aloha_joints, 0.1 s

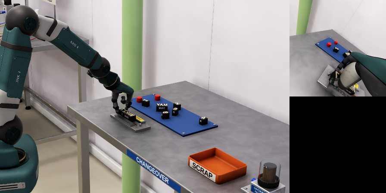R joints -30 9 121 11 13, 488 274 41, -2 14 -99, 94 34 3, 12, tips 16 28 124, 16 66 125, 6 44 63. Torso joints 480. Camera 161 -1451 736, 22 91 -34, 97 -23 2
[-0.526, 0.155, 2.120, 0.184, 0.221, 0.12, 0.016, 0.028, 0.124, 0.016, 0.066, 0.125, 0.006, 0.044, 0.063, 0.480]

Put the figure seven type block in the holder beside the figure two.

[-0.526, 0.154, 2.119, 0.185, 0.221, 0.00, 0.015, 0.031, 0.124, 0.016, 0.062, 0.125, 0.006, 0.044, 0.063, 0.480]
